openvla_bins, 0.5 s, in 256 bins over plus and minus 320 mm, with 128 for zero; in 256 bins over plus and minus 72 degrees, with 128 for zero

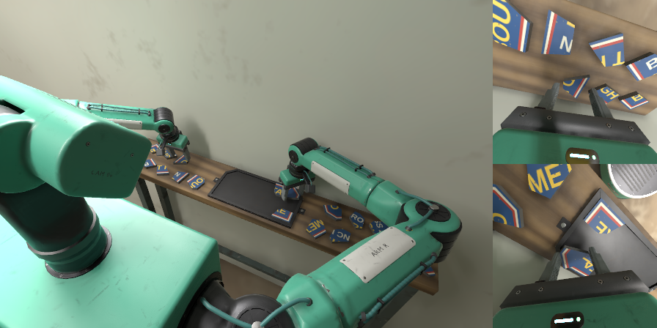R 163 106 975, -4 68 73, -92 25 -29, 57. L -270 -34 1129, 9 56 82, -93 -25 27, 61. Base. Camera 780, 0 -74 -68

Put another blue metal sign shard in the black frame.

128 128 128 128 128 128 118 127 126 129 129 83 87 160 128 128 128
